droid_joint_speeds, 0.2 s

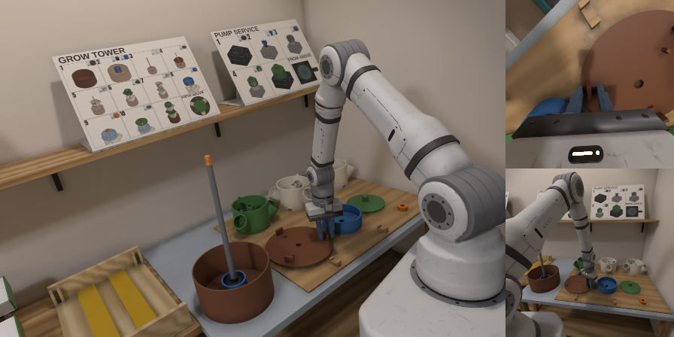R joints 23 50 111 0 19 15, 510 -193 39, 1 0 -100, 62 79 0, 27. Torso joints 539. Camera -108 612 698, 71 -61 -36, -69 -71 -16

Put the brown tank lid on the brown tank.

[0.00, 0.01, 0.00, 0.00, 0.00, 0.00, 1.00, 0.000]
